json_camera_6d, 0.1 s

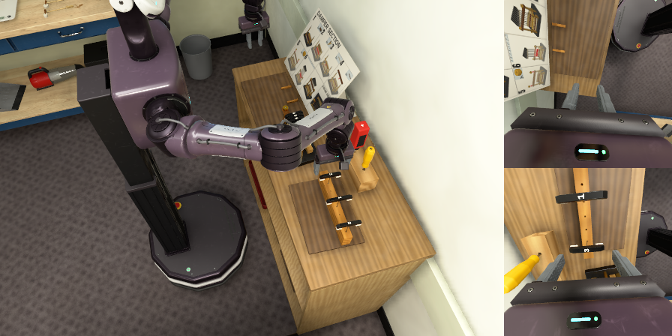R 269 1 1264, 4 54 84, -98 19 -7, 92. L 12 -501 1490, 4 55 83, -95 29 -14, 33. Base. Camera 1229, -4 -55 -83
{"right": {"position": [0.269, 0.001, 1.264], "rotation": [0.200, 0.816, -0.542, -0.979, 0.192, -0.073], "gripper": 0.092}, "left": {"position": [0.012, -0.501, 1.490], "rotation": [0.324, 0.783, -0.531, -0.945, 0.293, -0.144], "gripper": 0.033}, "base": [0.000, 0.000, 0.000]}

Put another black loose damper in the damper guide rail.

{"right": {"position": [0.271, 0.008, 1.272], "rotation": [0.200, 0.812, -0.548, -0.979, 0.190, -0.077], "gripper": 0.092}, "left": {"position": [0.012, -0.501, 1.491], "rotation": [0.324, 0.782, -0.532, -0.945, 0.293, -0.145], "gripper": 0.033}, "base": [0.000, 0.000, 0.000]}
